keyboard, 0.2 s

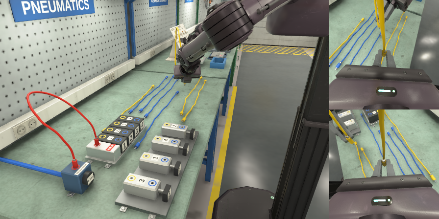R 68 367 1203, -47 66 -58, -78 1 63, 12. L 94 353 1053, 0 62 79, 100 -3 2, 12. Base. Camera 510, 0 43 90, 100 0 0

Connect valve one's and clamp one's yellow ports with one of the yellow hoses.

R> x12 L> x12 B 17 15 6.9
